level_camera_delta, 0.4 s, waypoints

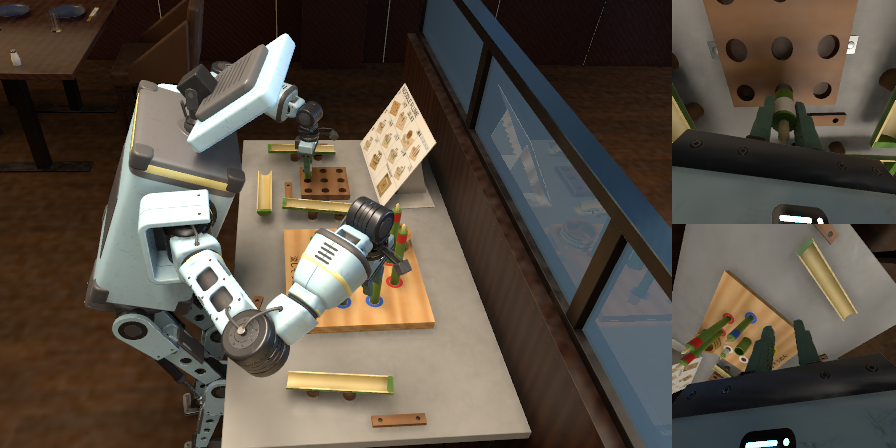R 124 873 844, 12 98 14, -52 18 -83, 26. L -40 1112 1632, 0 100 0, -18 0 -98, 25. Base. Camera 1193, 3 64 77, 100 -5 0

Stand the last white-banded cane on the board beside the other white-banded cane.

R500500500 L541441360499500501475 B500500500
